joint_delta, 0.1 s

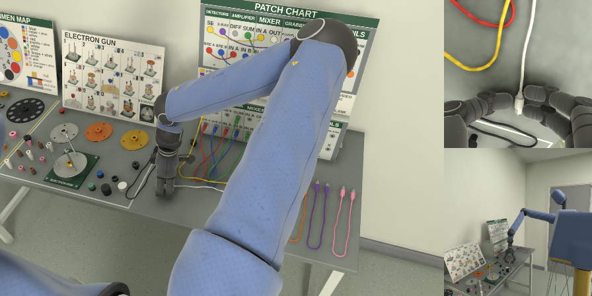R joints 104 12 -128 109 -44 4 -16, 634 76 856, -6 16 -99, -94 -34 0, 14, tips 0 -19 159, 15 18 160, -15 17 160. Torso joints 751. Base. Camera 24 -310 1843, 63 19 -75, 29 -96 0

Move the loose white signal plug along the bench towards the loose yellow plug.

R500500500500500499500498t500502500i500498500m500498500 B500500500
